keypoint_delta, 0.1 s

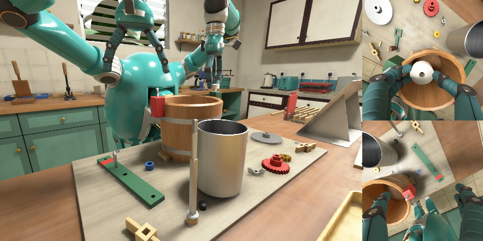R -114 -13 461, -2 100 1, -99 -2 -16, 126, tips 0 -75 146, 12 74 147, -12 74 147. L 105 36 584, 0 100 -1, -42 -1 -91, 38, tips 0 27 145, 12 -28 146, -12 -28 147. Base. Camera 296, 0 28 96, 100 0 0

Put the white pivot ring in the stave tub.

R500500500t500500500i500500500m500500500 L442495505506500513494500486t500487496i500511497m500510498 B500500500
